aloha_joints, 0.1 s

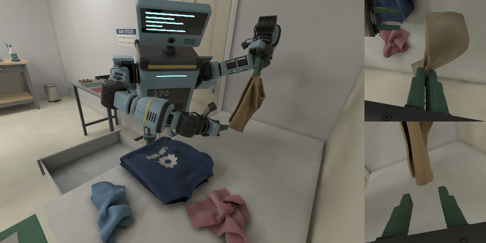R joints 111 12 -102 68 -8 53 -91, 507 124 1029, -34 90 -28, 94 34 -5, 39. L joints 146 63 -84 105 -68 96 -119, 457 300 1237, 30 -25 -92, -17 94 -30, 4. Torso joints 437. Base. Camera 1076 -266 1353, -85 31 -43, 33 94 4
[2.540, 1.095, -1.470, 1.830, -1.189, 1.676, -2.081, 0.04, 1.937, 0.216, -1.787, 1.193, -0.137, 0.924, -1.588, 0.35, 0.437, 0.000, 0.000, 0.000]

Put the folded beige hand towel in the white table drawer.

[2.541, 1.095, -1.470, 1.831, -1.189, 1.677, -2.082, 0.00, 1.974, 0.181, -1.828, 1.175, -0.123, 0.933, -1.616, 0.35, 0.437, 0.000, 0.000, 0.000]
